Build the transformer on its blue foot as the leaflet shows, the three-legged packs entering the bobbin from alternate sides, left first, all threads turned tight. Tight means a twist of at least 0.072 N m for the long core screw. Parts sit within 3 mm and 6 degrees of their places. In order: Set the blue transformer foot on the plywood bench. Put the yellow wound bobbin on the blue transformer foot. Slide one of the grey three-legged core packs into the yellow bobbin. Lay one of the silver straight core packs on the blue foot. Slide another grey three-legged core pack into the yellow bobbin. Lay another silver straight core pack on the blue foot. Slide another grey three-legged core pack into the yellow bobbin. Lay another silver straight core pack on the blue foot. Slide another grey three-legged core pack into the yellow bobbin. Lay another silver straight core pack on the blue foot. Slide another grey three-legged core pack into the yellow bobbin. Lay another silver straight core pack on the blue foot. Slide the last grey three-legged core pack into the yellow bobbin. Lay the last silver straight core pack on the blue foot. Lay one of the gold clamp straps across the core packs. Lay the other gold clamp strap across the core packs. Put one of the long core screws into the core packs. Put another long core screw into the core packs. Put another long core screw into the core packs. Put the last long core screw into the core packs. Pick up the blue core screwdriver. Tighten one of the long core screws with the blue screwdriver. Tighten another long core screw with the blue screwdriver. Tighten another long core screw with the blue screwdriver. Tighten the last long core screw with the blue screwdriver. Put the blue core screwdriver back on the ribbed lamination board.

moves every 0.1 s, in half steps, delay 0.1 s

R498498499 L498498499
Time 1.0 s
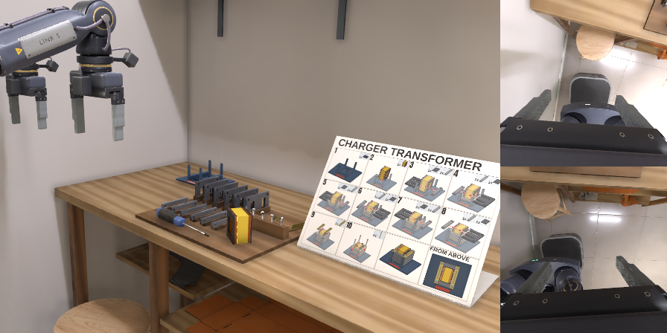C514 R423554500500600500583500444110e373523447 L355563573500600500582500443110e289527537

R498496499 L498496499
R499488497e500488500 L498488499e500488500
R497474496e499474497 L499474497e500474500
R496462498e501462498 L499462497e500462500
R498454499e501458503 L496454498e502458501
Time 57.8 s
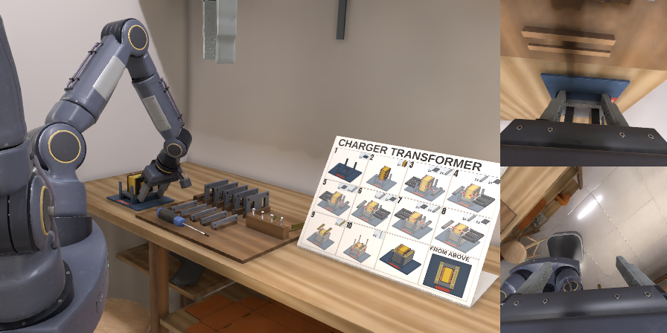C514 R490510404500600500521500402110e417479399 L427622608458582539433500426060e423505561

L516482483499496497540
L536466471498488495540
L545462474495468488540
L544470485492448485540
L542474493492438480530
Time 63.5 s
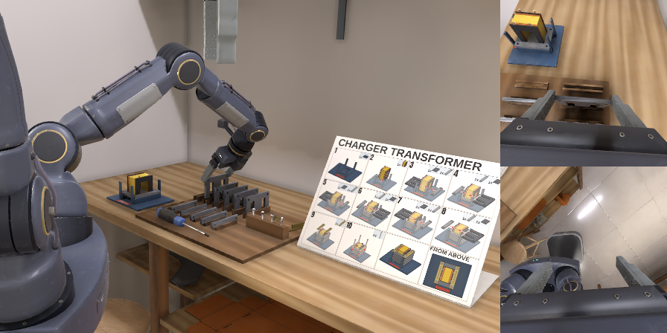C514 R490510404500600500521500402110e417479399 L476603613453577543568501573096e458517540

L478462502495524497500
L464488504490542493500
L456504502486556492500e424432511
L459506496480562494500
L464506492477564497500
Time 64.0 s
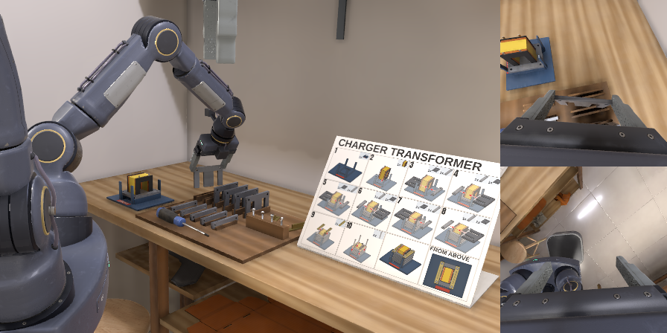C514 R490510404500600500521500402110e417479399 L468599614475583549591503542096e441501541

L468504488476564498500
L474502486476562503500
L477502483474562506500
L479500480473562508500
L481500476472560510500
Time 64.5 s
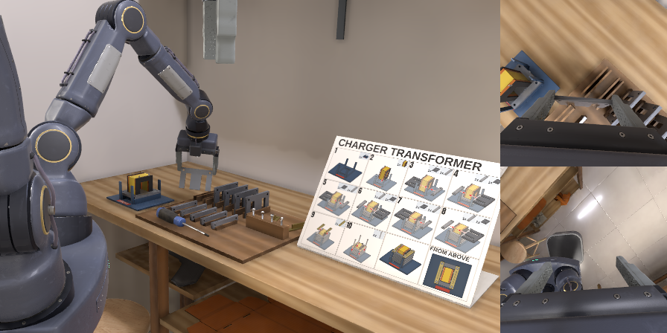C514 R490510404500600500521500402110e417479399 L462601610498593536598509483096e421494548

L484498475472560514500
L485498474473562517500
L485498474473562517500
L482498474474560520500
L482500474474560523500
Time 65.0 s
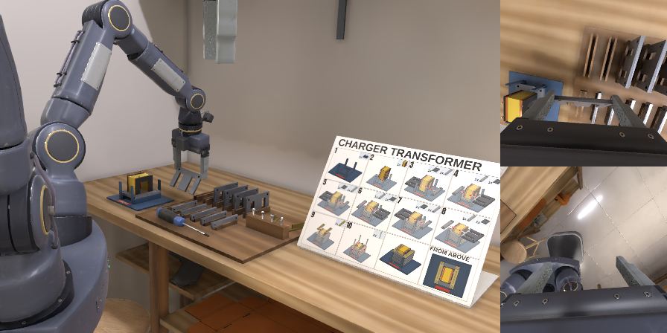C514 R490510404500600500521500402110e417479399 L457601604496599512572511432096e414496553

L481500476478560524500
L478502477480560525500
L477502479481560526500
L475506482485562528500
L474506484488562527500
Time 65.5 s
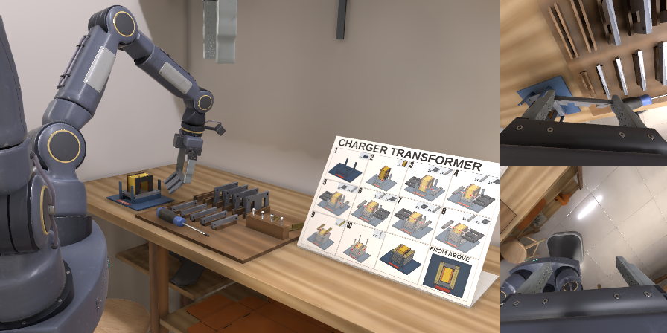C514 R490510404500600500521500402110e417479399 L452603599476597502522508403096e418499557

L472510485490560527500
L470514488495562527500
L467518494498564526500
L465522497500562525500
L463528501506562523500
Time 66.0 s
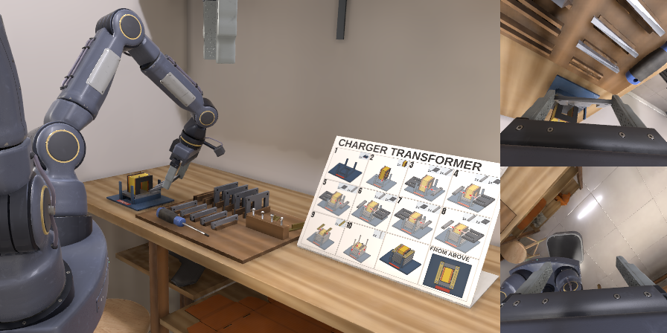C514 R490510404500600500521500402110e417479399 L444608597458589517465501406096e421500557

L465530502509560521500
L472524501508548515500
L479516500505532512500
L488508501503516506500
hold
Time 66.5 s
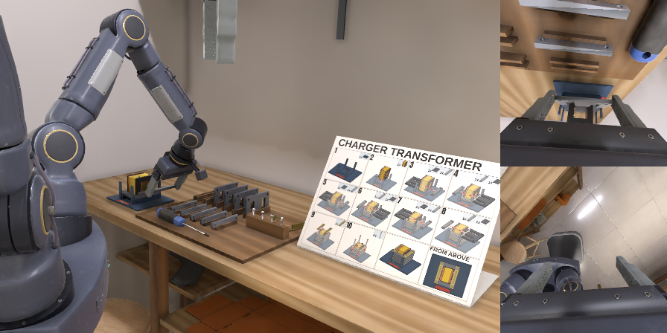C514 R490510404500600500521500402110e417479399 L438614598457582538433499426096e424500556

hold
L499496497
L498496499500500500500
L491500504500504500500
L485504508502508501500
L481506510
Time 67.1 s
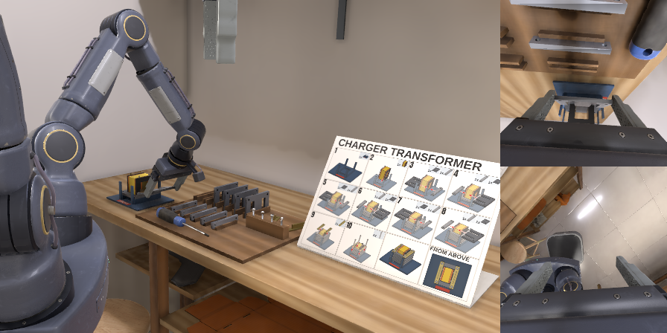C514 R490510404500600500521500402110e417479399 L437615599459582540430499428096e424500556

L484504509500502500500e489502508
L488500505
L494498499
L495500502502496501500
L494502506502490501500
